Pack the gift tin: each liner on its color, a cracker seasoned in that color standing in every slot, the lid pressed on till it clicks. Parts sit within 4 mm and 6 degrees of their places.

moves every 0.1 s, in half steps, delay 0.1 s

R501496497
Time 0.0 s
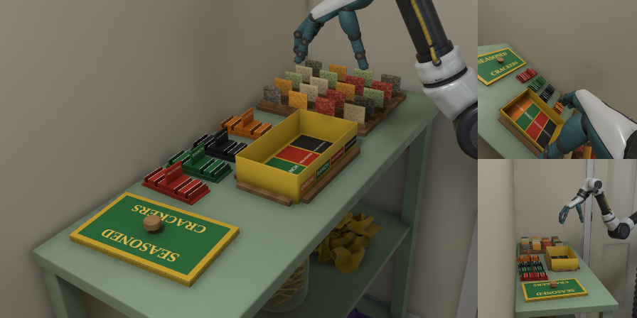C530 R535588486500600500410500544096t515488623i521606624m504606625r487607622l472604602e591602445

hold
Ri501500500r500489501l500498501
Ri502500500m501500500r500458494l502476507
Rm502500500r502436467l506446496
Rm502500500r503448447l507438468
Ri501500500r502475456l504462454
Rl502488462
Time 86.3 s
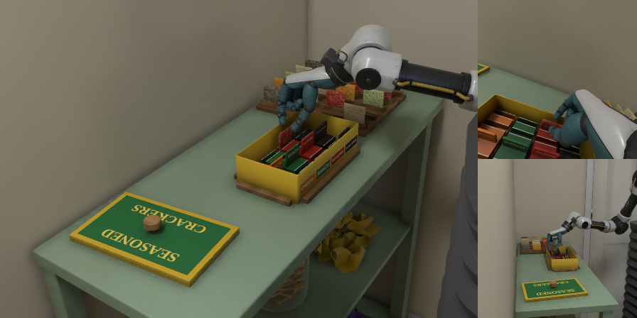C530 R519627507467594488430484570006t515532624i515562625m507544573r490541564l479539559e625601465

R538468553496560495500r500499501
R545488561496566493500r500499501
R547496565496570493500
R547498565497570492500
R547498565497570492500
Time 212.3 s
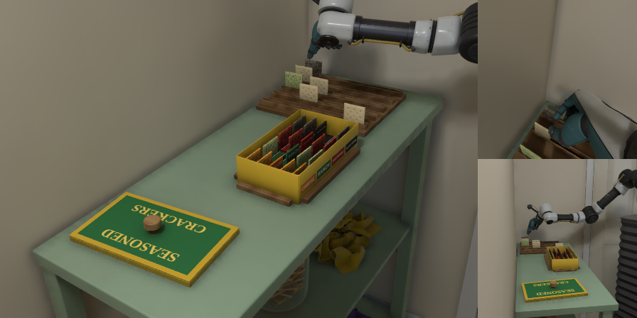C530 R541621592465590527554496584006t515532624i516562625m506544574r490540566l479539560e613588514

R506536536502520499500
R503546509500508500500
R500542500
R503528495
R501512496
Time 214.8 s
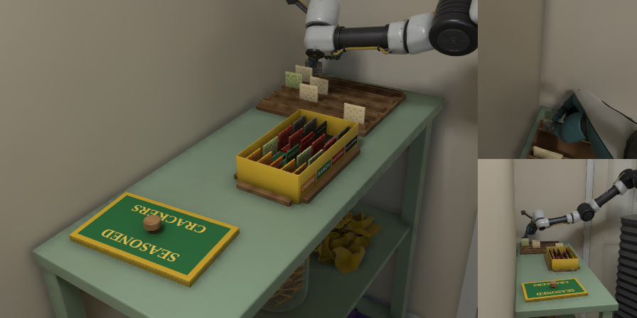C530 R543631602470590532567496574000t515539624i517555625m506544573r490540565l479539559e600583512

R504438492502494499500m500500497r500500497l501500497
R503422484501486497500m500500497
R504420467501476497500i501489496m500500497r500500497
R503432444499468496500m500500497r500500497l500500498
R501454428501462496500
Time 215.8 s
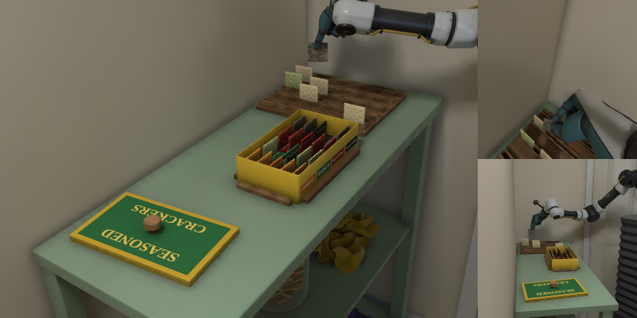C530 R543613582463591521535492593000t515539624i516555625m507544565r491541558l479540552e627588519

R496496413500458494500
R498498412500458494500t502511496r500501499l500501499
R498498412501458496500
R498498412499458496500
R496496411499458496500
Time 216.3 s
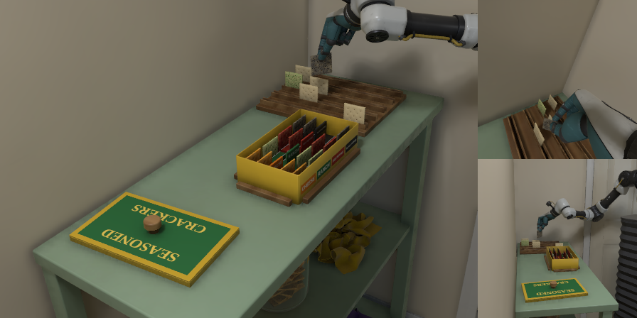C530 R542613559462592508498491600000t515539624i516555625m507545563r490542556l478541551e639589519

R496496413501458496500
R495498413501460496500
R496498413501460496500
R494498411501458496500
R496498411501458496500
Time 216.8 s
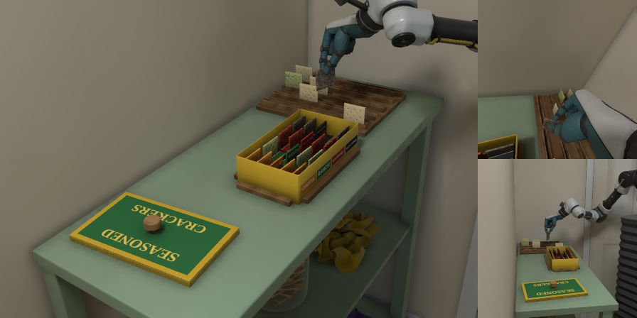C530 R541613538465594496464491593000t515539624i516555625m507545563r490542556l478542551e645592516

R494498411500458494500
R494498411498460494500
R495500407499460496500
R496504404501464496500
R496522423501472497500
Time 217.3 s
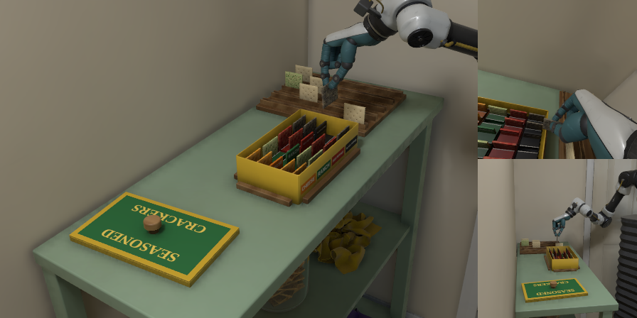C530 R541613517472595485435493576000t515539624i516555625m507545563r490542556l478542551e645600505

R497544453499484498500
R498560482
R501556496500498500500
R500538500
hold
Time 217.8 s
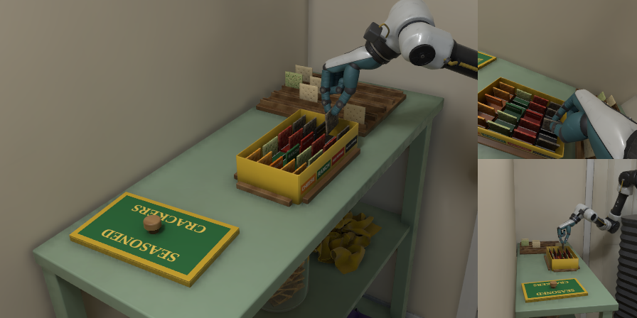C530 R540623506476595482426494566000t515539624i516555625m507545563r490542556l478542551e646607490

hold
hold
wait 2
R497498499
hold
hold
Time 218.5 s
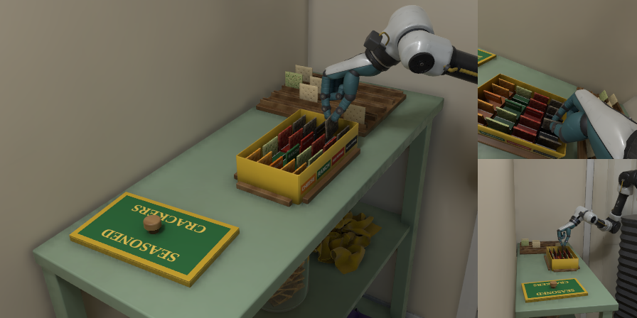C530 R540625506476595482425494566000t515539624i516555625m507545563r490542556l478542551e646607490

R497498497
hold
hold
R502502499499500503500
R504506501497502505500
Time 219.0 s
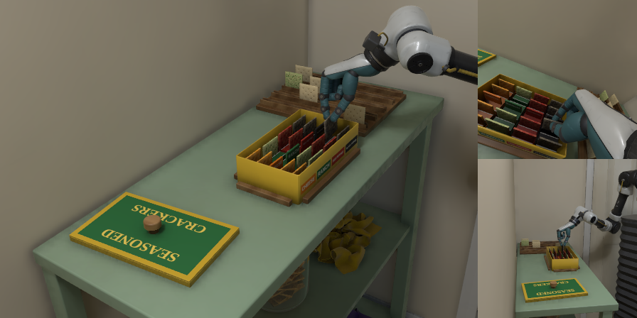C530 R540625506476595482425494566000t515539624i516555625m507545563r490542556l478542551e646607489

R504512501497502503500
R502516499
R499522498
R499524496
R499518496499500503500
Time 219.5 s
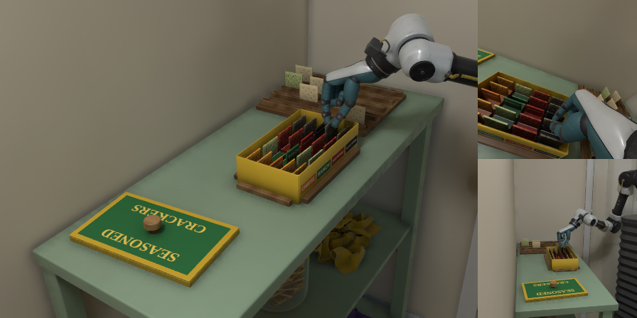C530 R541629507474595481426493567000t515539624i516555625m507545563r490542556l478542551e648607489

R499510496495500504500
R503506503489500510500
R507506508482500514500
R507506508485500511500
R503500503491500505500
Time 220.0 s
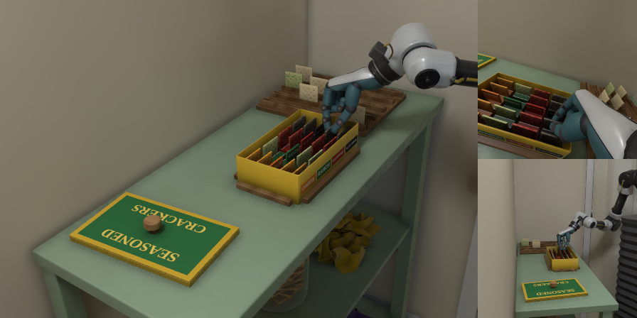C530 R541632507469592474427494568000t515539624i516555625m507545563r490542556l478542551e653605493

hold
hold
hold
Rt501505498i501494498
R499498498t499500500i500499500
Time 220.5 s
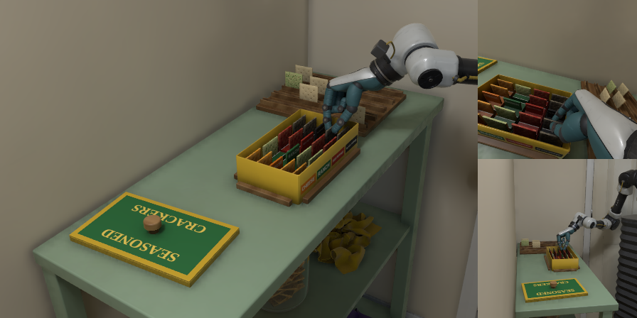C530 R541632507467590471427495568000t515539624i516555625m507545563r490542556l478542551e655603496

Rt500498500i500502500
Rt500496500i499504500
Ri499504500
Rt500497500
Rt500498500i500502500m500498503r500500503l500499504
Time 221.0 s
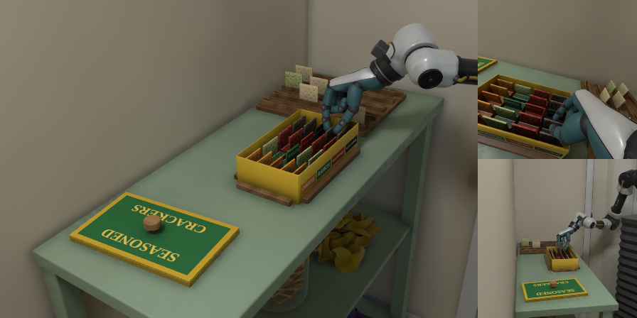C530 R541632507467590471427495568002t515535624i516559626m507545563r490542556l478542551e655603496

Rt500498500i500502500m500499503r500499504l500499503
Rm500499507r500500505l501498506
Rr500500504l500500503
R499488498r500500504l500500503
R499470498m499500502r500500502l500500502
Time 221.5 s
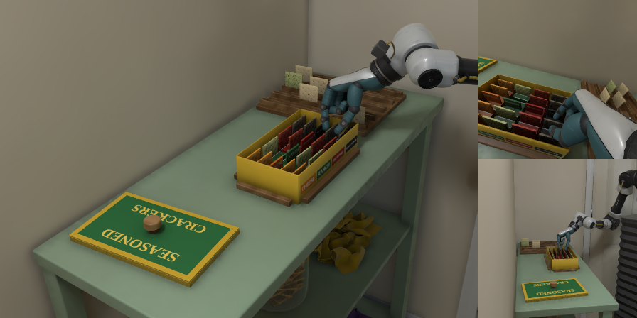C530 R541632507467590471427495568005t515533624i516561626m507543570r490542562l478540556e655603496

R497450511500510500500m499500502r500500502
R493438536500528500500m500500502
R488446567500546500500m500500502r500499501l500500501
R483468590500560500500m500500502r500499501
R480488606500568500500m500500502
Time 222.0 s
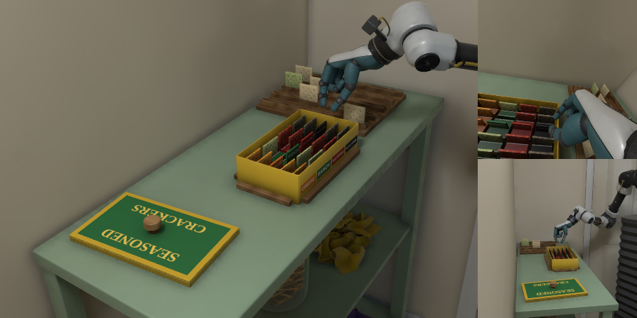C530 R540621516461590478442495581005t515533624i516561626m506543573r490541565l478540559e652601502

R478498611500572500500r500499501l501499501
R478500611500572500500
R477500609500572500500
R478498611502572499500
R478498611502572499500
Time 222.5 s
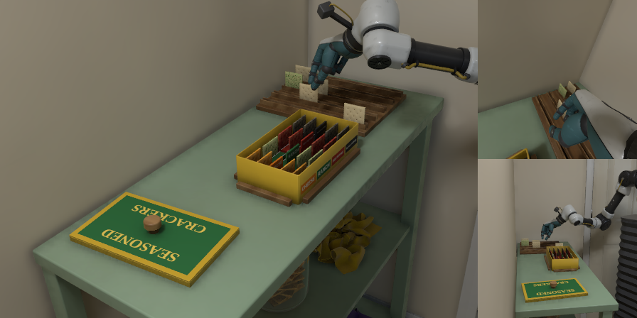C530 R535621541455589499490496599005t515533624i516561626m506543574r490540566l479539560e636602502

R477498609502572499500
R476498607500572500500
R476500600500566500500
R481504588500556500500
R483510575499548498500
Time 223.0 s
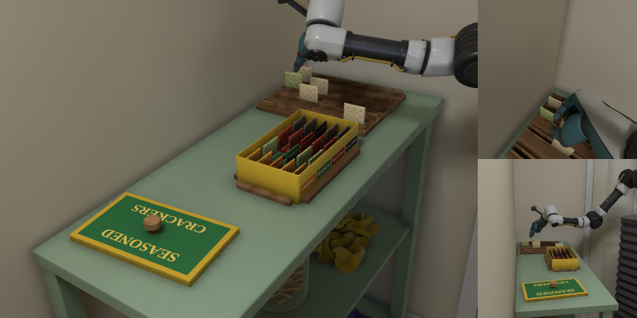C530 R529621571463589526550496586005t515533624i516561626m506543574r490540566l479539560e609595502

R490520554499534498500
R493534530502520499500
R501544508502508499500
R500542500
R501526497
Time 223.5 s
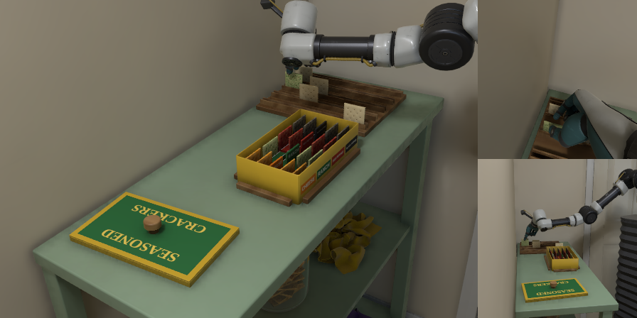C530 R528629581470590533567495574005t515533624i516561626m506543574r490540566l479539560e593585501

R501510497
R501498497
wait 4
R505494496
hold
hold
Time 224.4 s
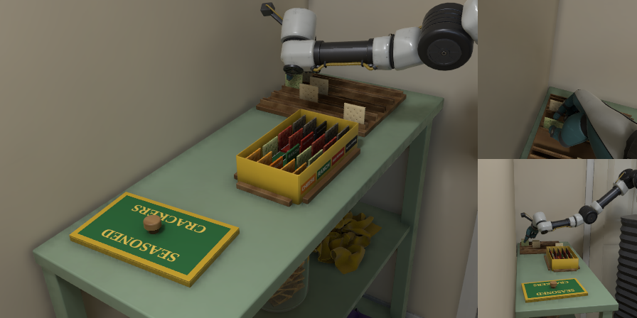C530 R528632581470590533567495574005t515533624i516561626m506543574r490540566l479539560e592585501

hold
Rt500501500i500497500
Rt500504500i500494500
R504494499
Rt500504500i501494500
Rt500504500i501494499
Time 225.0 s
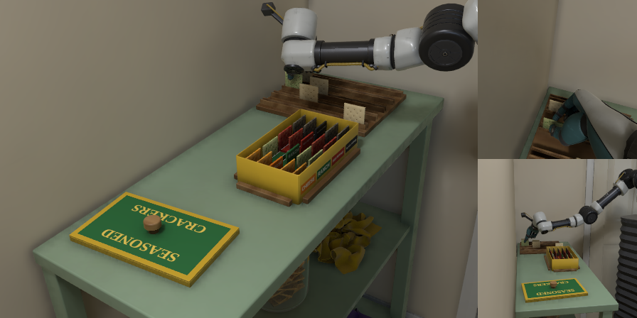C530 R528632581470590533567495574000t515536624i516557626m506543574r490540566l479539560e592585501

Rt500504500
Rt500503499
Rt501507497i501492497m500500498r500500498l500501498
Rt501511495i502488495m500500497r500500497l501500497
R501484497t501511496m500500497
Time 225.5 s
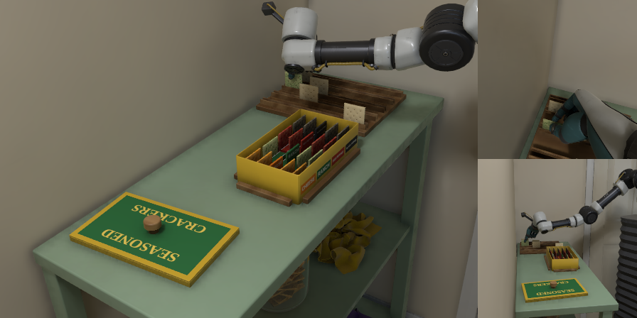C530 R528631581470590533567495574000t515537624i516554626m506543574r490540565l479539559e592586501

R501464497i502489496m500500497r500500497l501500497
R502440493500494500500m500500497r500500497
R501422485500486500500m500500497l500500498
R499422466501476497500m500500497r500500497l500500498
R496430449501468496500
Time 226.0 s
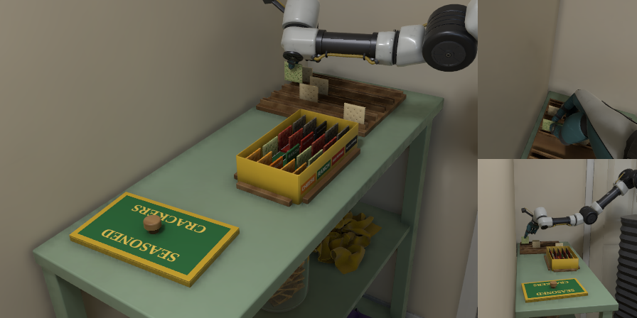C530 R528623580469590532564495576000t515537624i517553625m506544569r490540561l479539555e595587502

R492454431501462496500m500500497r500501497l500501498
R489472423501458496500
R488488418501458496500m500500497l500501498
R489492417501458496500m500501498r499501499
R489496415501460496500
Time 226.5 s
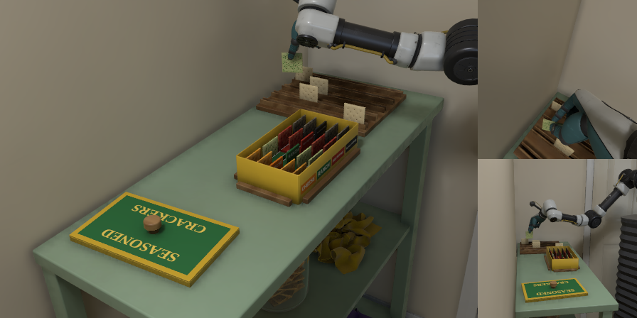C530 R526613565464591522538493592000t515537624i517553625m506544565r491541558l479540552e605594501

R489496415501460496500
R487496416501460496500t502511496m500501499r500501499l500501499
R488496418501458496500
R487498416501458496500
R487496416501458496500
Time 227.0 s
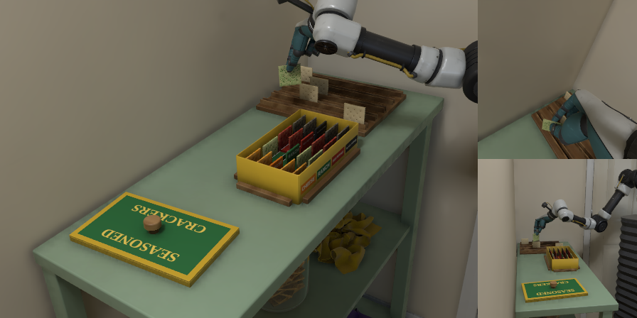C530 R522613545462592510505491599000t515537624i517553625m506545563r490542556l478541551e611601493

R487496416501460496500
R487496416501460496500
R487498416499460496500
R485498416499458496500
R485496416501458496500
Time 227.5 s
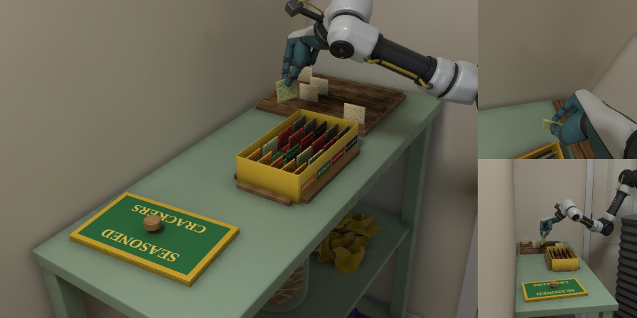C530 R519613525464593498472491596000t515537624i517553625m506545563r490542556l478542551e613605483

R485496416501460496500
R487496416501460496500
R486498414501460496500
R486500412501460496500
R485504410499462496500
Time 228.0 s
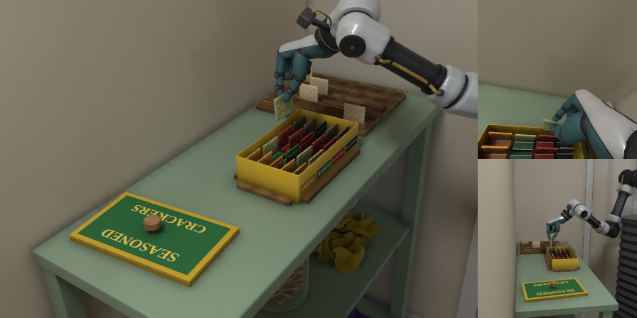C530 R516613505471595488441492581000t515537624i517553625m506545563r490542556l478542551e612607471

R489522428499472498500
R494544456500484500500
R499558484
R501554496
R502534499
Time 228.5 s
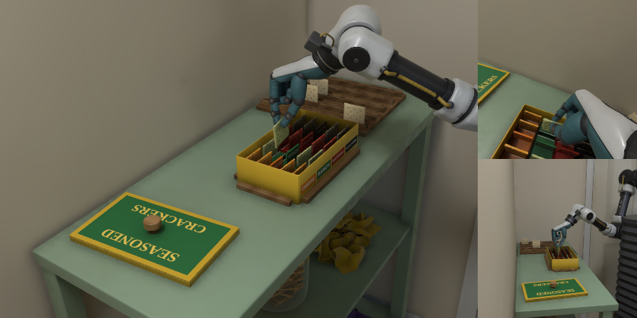C530 R513620490475595483427493567000t515537624i517553625m506545563r490542556l478542551e614608461

hold
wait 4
R499498498
hold
hold
R499496498
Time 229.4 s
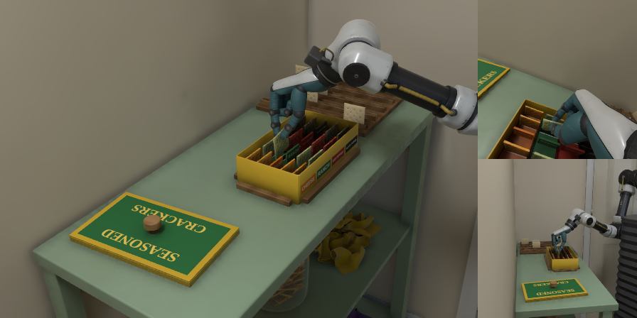C530 R513625491475595482427493568000t515537624i517553625m506545563r490542556l478542551e615609461

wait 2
R502500499498504501500
R503504501496506501500
R503512501498506501500
R503518501
R502524499
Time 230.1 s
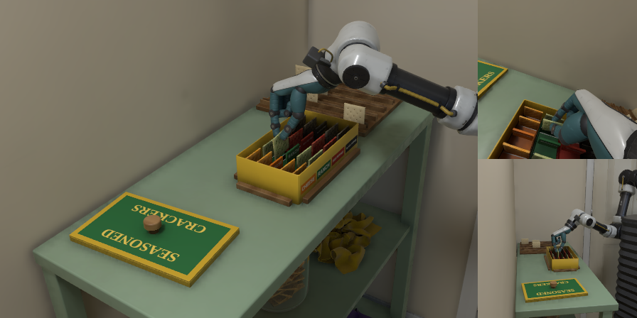C530 R513626491474595482429494570000t515537624i517553625m506545563r490542556l478542551e616609461

R501524497
R499516496499500503500
R499508496495500504500
R503506503487500511500
R509508508482500514500
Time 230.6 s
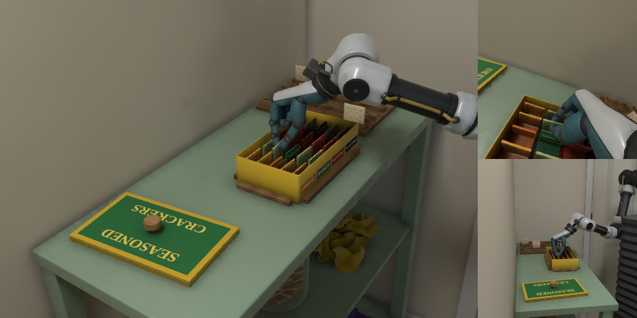C530 R513631491473594481429494570000t515537624i517553625m506545563r490542556l478542551e618610461

R509504508485500513500
R505498503
hold
Rt503511497r500501500
hold
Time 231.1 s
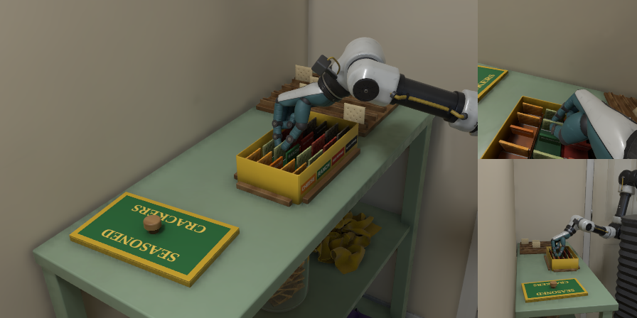C530 R514632492466590472429495571000t515537624i517553625m506545563r490542556l478542551e623611466

Rt501506498i501495498
R500498500t499500500i500499500r500499500
Rt500498500i500502500
Rt500496500i500504500
R499496498t500496499
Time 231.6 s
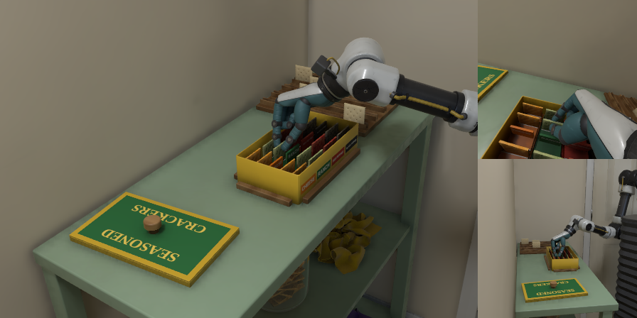C530 R514632492466590473429495571000t515536624i517554626m506545563r490542556l478541551e622611467

Ri499503500
Rt499500500i499504500m500498504r500500503l501498502
Rt500500501m500499504r500499504l500498505
R501486497m500500506r500499507
R501464497m500500503
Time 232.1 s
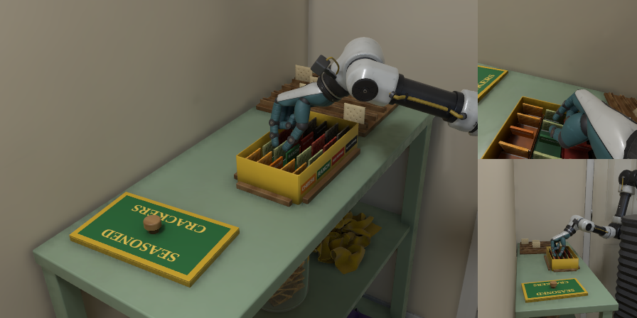C530 R513632492466590473429495571004t515533624i516559626m507544566r490541559l479540553e622611467

R501446497i500501500m500498505r500499504l500501503
R501438497m500499505r500500502l500501503
R500450500m500500505r500500502l501500502
R500470500m500500502l500500501
Rm500500501l501499502
